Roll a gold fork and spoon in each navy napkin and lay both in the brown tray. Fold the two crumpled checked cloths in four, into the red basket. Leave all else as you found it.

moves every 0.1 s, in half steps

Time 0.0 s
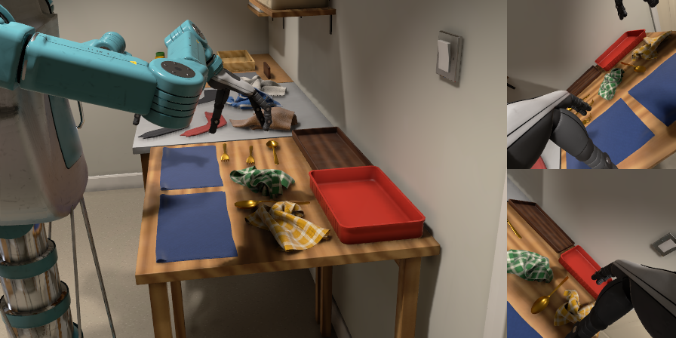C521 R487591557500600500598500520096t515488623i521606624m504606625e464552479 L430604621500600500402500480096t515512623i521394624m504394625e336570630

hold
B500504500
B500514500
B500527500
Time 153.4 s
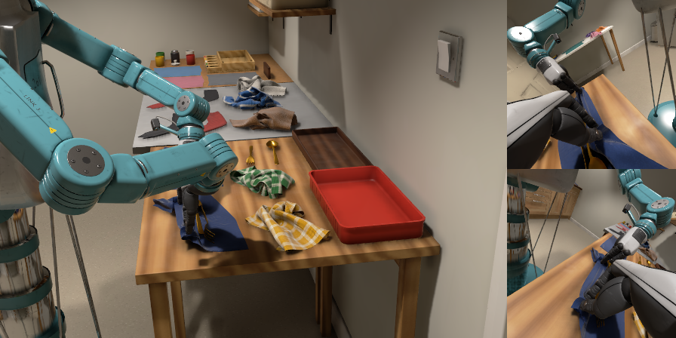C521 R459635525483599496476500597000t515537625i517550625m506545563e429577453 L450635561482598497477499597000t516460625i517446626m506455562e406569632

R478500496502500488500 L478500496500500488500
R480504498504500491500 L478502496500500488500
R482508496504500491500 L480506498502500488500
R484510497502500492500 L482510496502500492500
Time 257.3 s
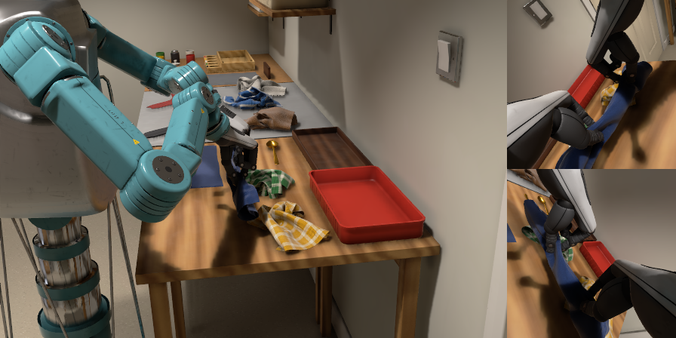C521 R488619548500600500588500548000t515536624i517551625m506545563e457587465 L483619578500600500402500522000t516464625i517449625m507455562e429581650

R504498501
hold
hold
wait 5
B500501500
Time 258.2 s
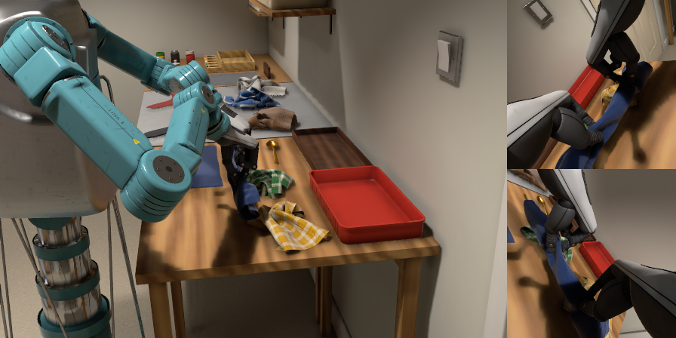C521 R488619548500600500588500548000t515536624i517551625m506545563e457587465 L484618578500600500402500522000t516464625i517449625m507455562e430581650

B500503500
B501504500
B501505500
B501506500
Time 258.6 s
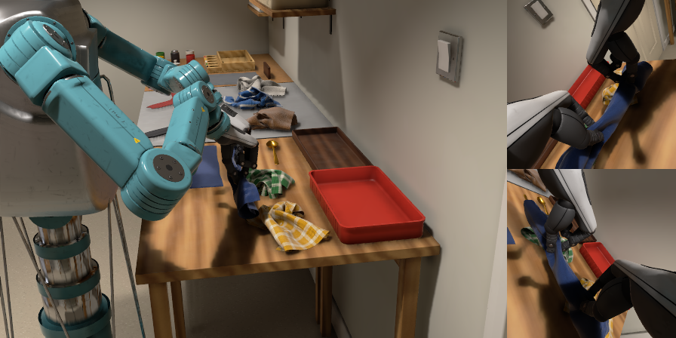C521 R488619550500600500588500548000t515536624i517551625m506545563e457587467 L484619579500600500402500522000t516464625i517449625m507455562e430581651

B501507500
B502508500
B502509500
B502510500
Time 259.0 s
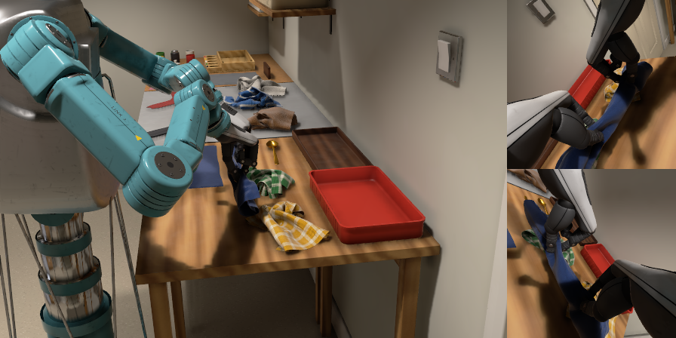C521 R488619553500600500588500548000t515536624i517551625m506545563e457587470 L484618583500600500402500522000t516464625i517449625m507455562e430581655

B502510500
B502510500
B501510500
B501509500
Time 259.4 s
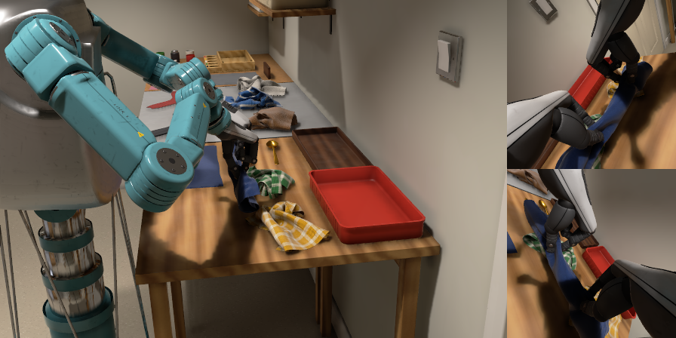C521 R488619558500600500588500548000t515536624i517551625m506545563e457587475 L483619587500600500402500522000t516464625i517449625m507455562e429581659

B502509500
B502509500
B502508500
B501507500
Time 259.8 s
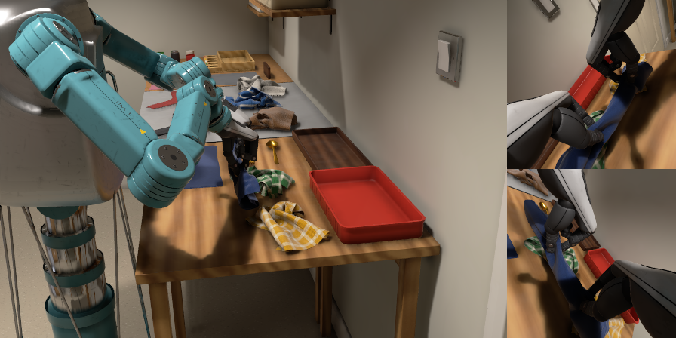C521 R488619562500600500588500548000t515536624i517551625m506545563e457587479 L483619592500600500402500522000t516464625i517449625m507455562e429581663

B501506500
B501505500
B501504500
B500503500
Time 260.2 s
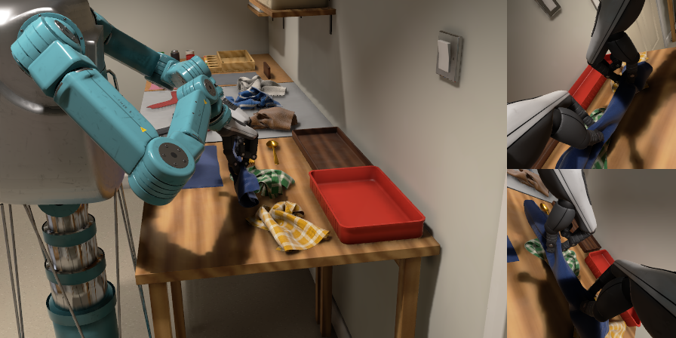C521 R488619564500600500588500548000t515536624i517551625m506545563e457587481 L483618594500600500402500522000t516464625i517449625m507455562e429581666

hold
B500501500
hold
B501502500
